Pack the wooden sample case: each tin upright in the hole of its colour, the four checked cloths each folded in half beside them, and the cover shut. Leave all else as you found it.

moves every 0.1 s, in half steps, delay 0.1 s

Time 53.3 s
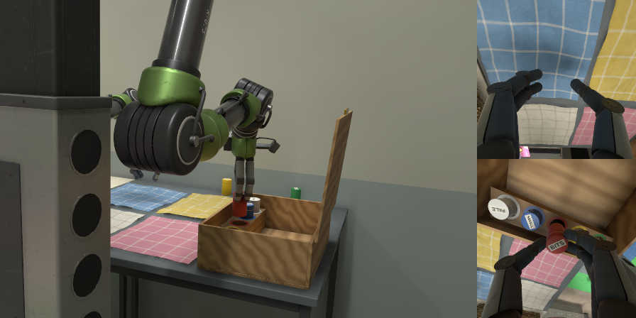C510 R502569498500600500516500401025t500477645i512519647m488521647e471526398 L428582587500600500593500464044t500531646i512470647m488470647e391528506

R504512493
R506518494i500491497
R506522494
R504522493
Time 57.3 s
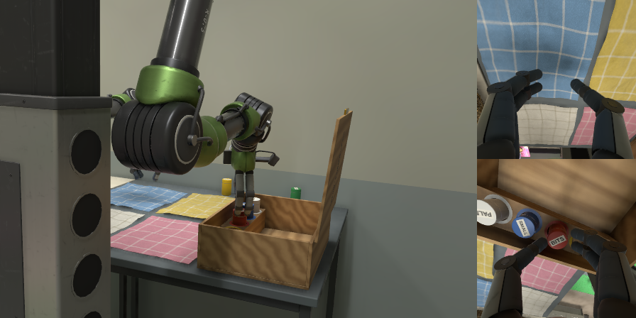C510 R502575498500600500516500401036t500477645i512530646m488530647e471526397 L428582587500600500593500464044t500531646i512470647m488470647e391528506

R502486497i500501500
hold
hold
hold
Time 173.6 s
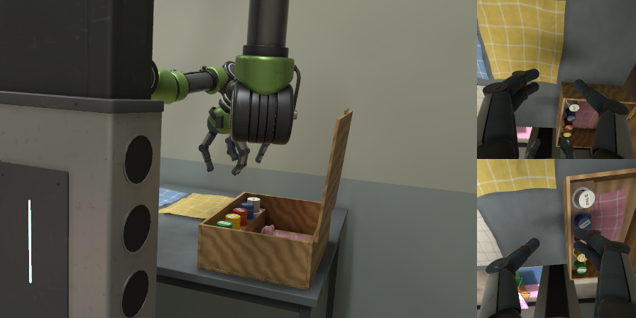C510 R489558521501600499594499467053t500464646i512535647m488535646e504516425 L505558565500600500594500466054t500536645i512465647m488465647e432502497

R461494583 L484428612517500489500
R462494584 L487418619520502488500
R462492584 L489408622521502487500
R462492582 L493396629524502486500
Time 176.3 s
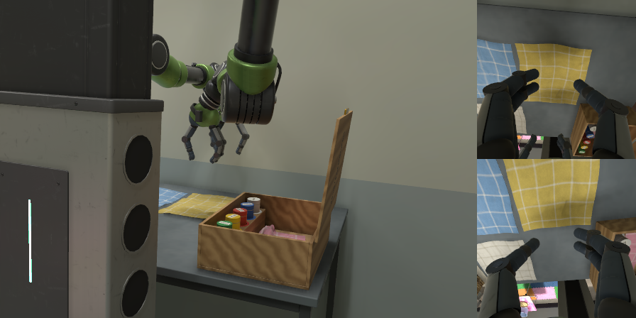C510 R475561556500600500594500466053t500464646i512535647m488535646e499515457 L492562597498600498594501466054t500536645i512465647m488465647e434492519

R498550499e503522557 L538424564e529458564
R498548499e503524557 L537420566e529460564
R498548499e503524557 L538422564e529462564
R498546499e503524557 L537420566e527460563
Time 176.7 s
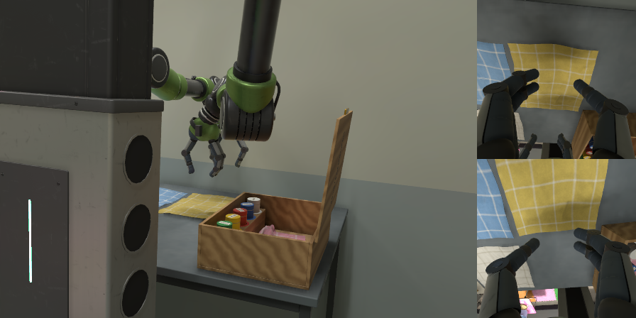C510 R475571556500600500594500466053t500464646i512535647m488535646e499523457 L491572596498600498594501466054t500536645i512465647m488465647e434500519

R498546499e503522557 L538420567537502479500e529458564
R498546499e503522557 L538420567e529460564
R498548499e503524557 L538420567e529460564
R498548499e504524555 L537418566536500481500e528462561
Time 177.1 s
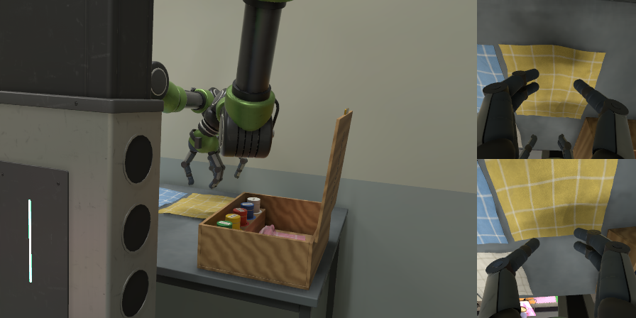C510 R475579556500600500594500466053t500464646i512535647m488535646e499532457 L491581596498600498594501465054t500536645i512465647m488465647e434508520

R498548499e504524555 L537418566e528462561
R498548499500500500500e504524555 L538420567e528462561
R499548497e504526555 L538422567e528462561
R499544497e503526552 L538418564e526466560
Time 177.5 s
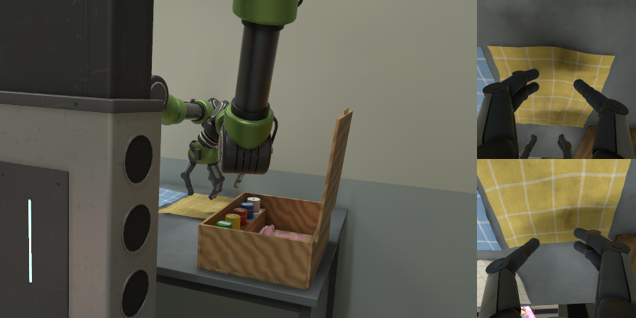C510 R475587556500600500594500466053t500464646i512535647m488535646e499540458 L491589596498600498594501466054t500536645i512465647m488465647e434517520

R499534497e503520552 L536408563e527462558
Re503504552 L536394563e527446558
hold
hold
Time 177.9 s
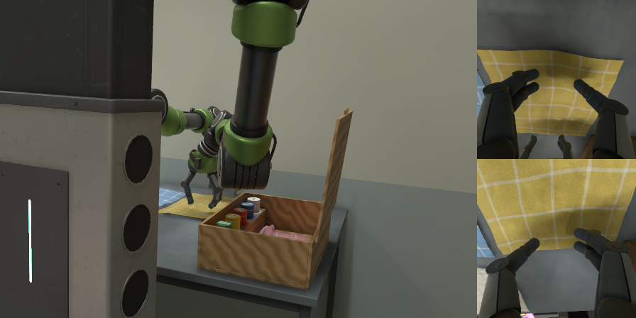C510 R475593556500600500594500466053t500464646i512535647m488535646e499546458 L491594596498600498594501465054t500536645i512465647m488465647e434523520

hold
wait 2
L535378561
R497506496 L534378562
R497508496 L534380562
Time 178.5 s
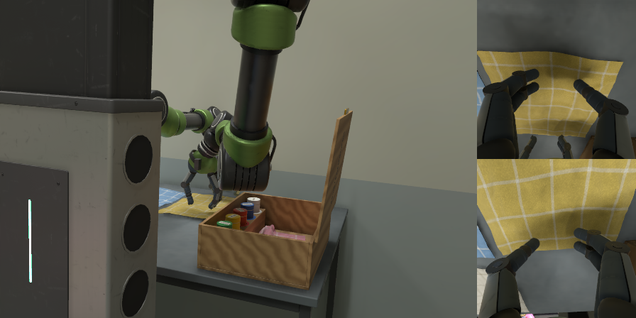C510 R475593556500600500594500466053t500464646i512535647m488535646e499546458 L492593597499600499594501466054t500536645i512465647m488465647e434523520

R497514494 L532382561
R498518492
R498518492
hold
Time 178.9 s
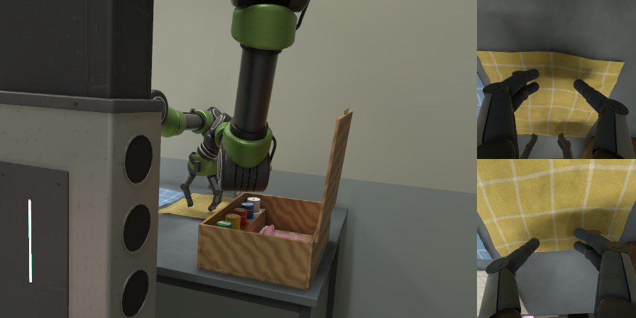C510 R475595556500600500594500466053t500464646i512535647m488535646e499546457 L491594597498600498594501466054t500536645i512465647m488465647e434523520

hold
hold
L534376562
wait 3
L537376562
R498500499 L537372562
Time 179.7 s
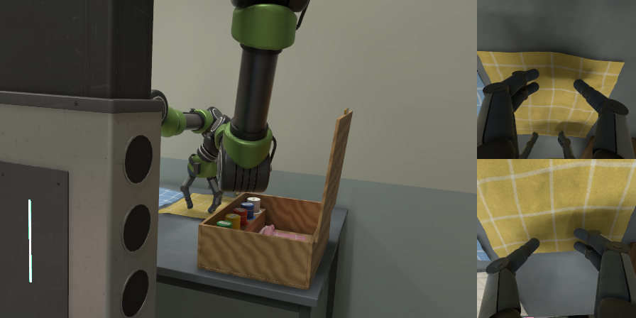C510 R475595555500600500594500466053t500464646i512535647m488535646e499546457 L491594597498600498594501466054t500536645i512465647m488465647e434523520

hold
hold
hold
hold
R499500497
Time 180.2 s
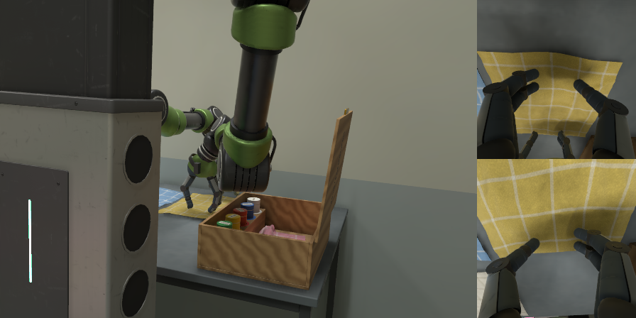C510 R475595556500600500594500466053t500464646i512535647m488535646e499546457 L492593597499600499594501466054t500536645i512465647m488465647e434523520

Re502482549 L535386561e527422558
Re502492549 L535396561e527432558
Re502500549 L533404560e527440558
Re502500549 L533406560e525440557
Le525432557
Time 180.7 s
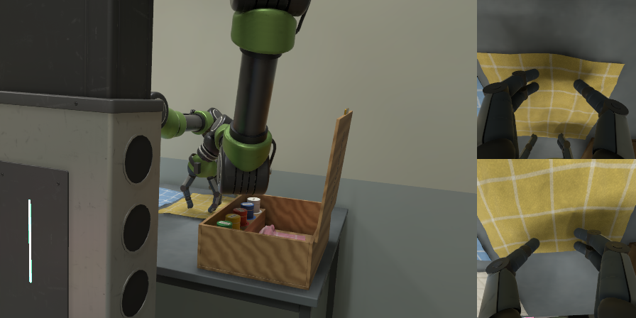C510 R475595556500600500594500466053t500464646i512535647m488535646e499549458 L492596597499600499594501466054t500536645i512465647m488465647e434526520

hold
hold
hold
R498506495 L533380560
R498510495500502500500 L532382561
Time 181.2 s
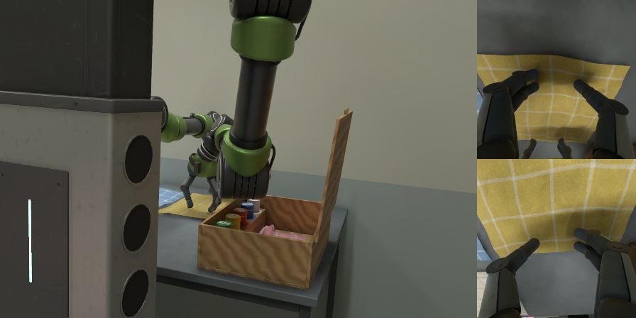C510 R475595556500600500594500466053t500464646i512535647m488535646e499550458 L492597597499600499594501466054t500536645i512465647m488465647e434527520

R498516492 L530384562536502481500
R498518492 L529384564
R498518492498502499500 L529384564
R498514492 L529382564
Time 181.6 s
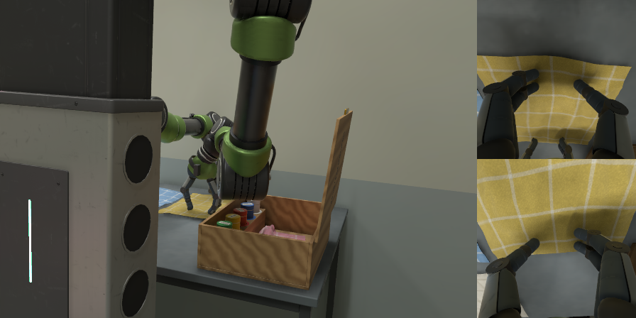C510 R475597555500600500594500465053t500464646i512535647m488535646e499551457 L491598597499600500594501465054t500536645i512465647m488465647e434527520

hold
L532380561
hold
R499502497
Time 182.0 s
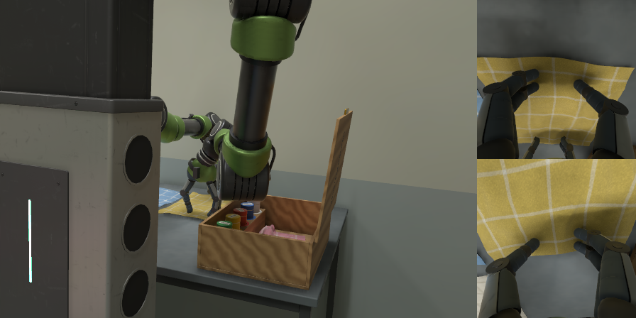C510 R474598555500600499593499464053t500464646i512535647m488535646e499551457 L491599598499600500594501465054t500536645i512465647m488465647e434527521

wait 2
R497504496
L533380560
R497508496 L533384560
R499508497 L533386560
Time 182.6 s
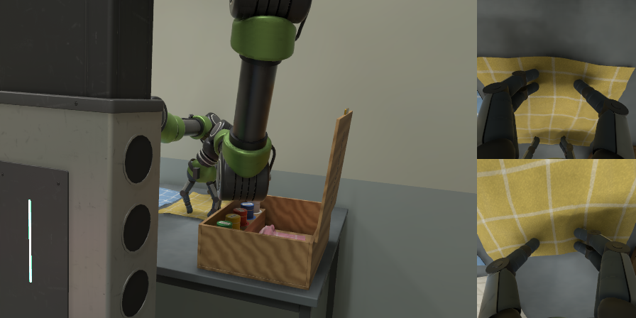C510 R474599555500600499593499464053t500464646i512535647m488535646e499551457 L491599598499600500594501465054t500536645i512465647m488465647e434527520

R499510497 L533388560
R499510497 L532388557
R499510497 L532388557
R499512497 L531390556
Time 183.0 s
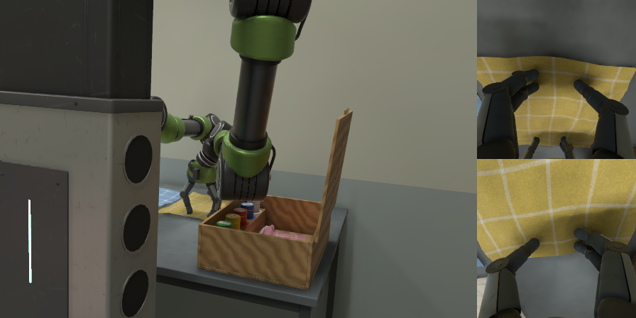C510 R474599555500600499593499464053t500464646i512535646m488535646e499551457 L491600597499600500594501465054t500536645i512465646m488465646e434527520

L531390556533500482500
Lt500500501
Rt500499500
Rm500500501
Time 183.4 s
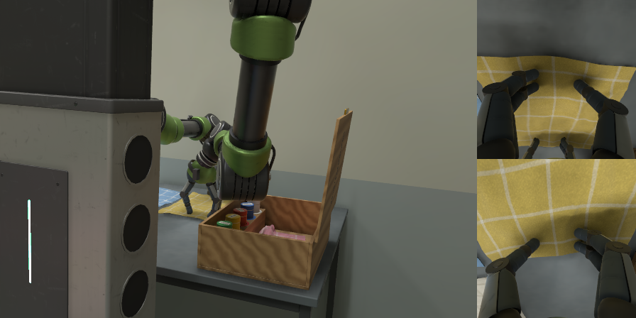C510 R474600555500600499593499464053t500465646i512535646m488535646e499551457 L491599597500600502594500465054t500536646i512465647m488465647e433528519

hold
Lt500501500
Rt500498500 L531394556
R499514497 L531396556
hold
L531398556
Ri500501501
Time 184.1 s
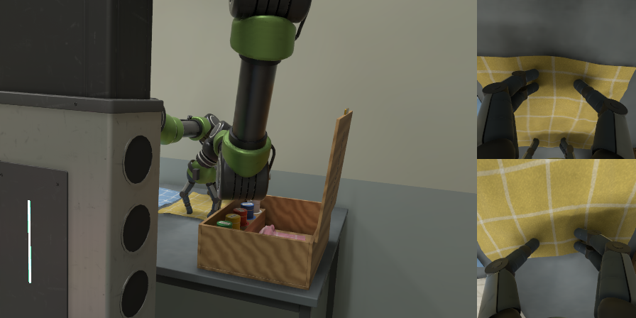C510 R474600555501600499593499464053t500464645i512535646m488535646e499551457 L491599597500600502594500465054t500536646i512465647m488465646e433528520

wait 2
Rt500504500i500495500m500495500 Lt500495500i500505500m500505500
Rt500505500
hold
Lt500499500i500505500
Rt500505500 Lm500505500
Ri500499500m500499500 Li500501500m500500501
Rt500505500 L532398554t500489498i500507499m500507499
Ri500499500m500499500 Lt500479495i500515497m500515497
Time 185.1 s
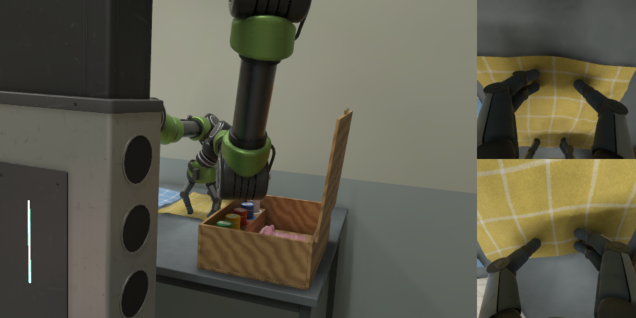C510 R474599555501600499593499464051t500467646i512535646m488535646e499551457 L490599597500600502594500465052t500535645i512466647m488466647e433528520

Rt500505500i500499500m500499500 Lt500472491i500521495m500521495
Rt500501500i500499500m500499500 Lt500478492i500520495m500523495
Rt500510498i500492499m500492499 Lt500485495i500515496m500520495
Rt500520494i500484497m500484497 Lt500490498i500511498m500514497
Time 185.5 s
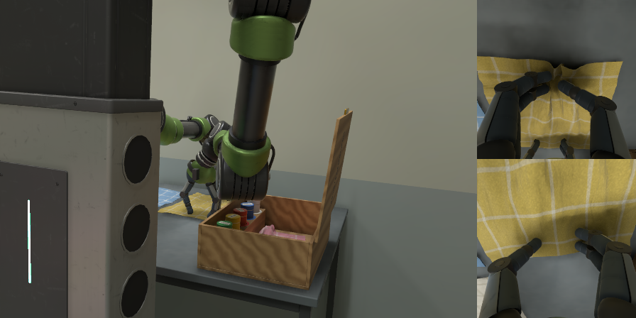C510 R474600555500600499593499464051t500468645i512536646m488536646e499551457 L491600597500600502594500465002t500507637i512489642m488487642e433528519

Rt500527491i500479496m500479496 Lt500492499i500509498m500510498
Rt500521492i500478496m500478496 Lt500493499i500508499m500508499
Rt500513495i500481496m500481496 Lt500492498i500508498m500508498
Rt500508498i500487497m500483496 Lt500491497i500509498m500509498
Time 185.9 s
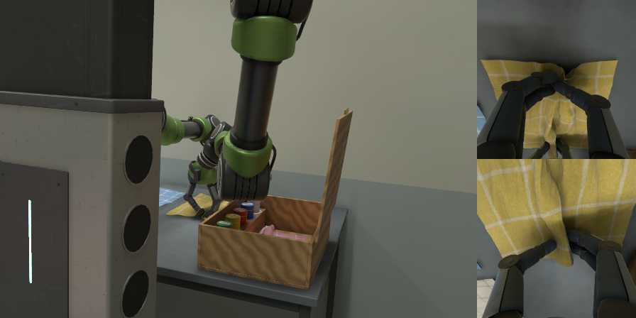C510 R475600555501600499593499464004t500495637i512514642m488519643e499551457 L491600597500600501594500465000t500504639i512493642m488493642e433528519

R495506497502500501500t500506499i500491498m500486497 Lt500490496i500509497m500510497
Rt500506499i500492499m500489498 Lt500489495i500510496
R497504496t500507499i500491499 Li500510496m500510496
Rt500508498i500491498m500491498 Lt500488495
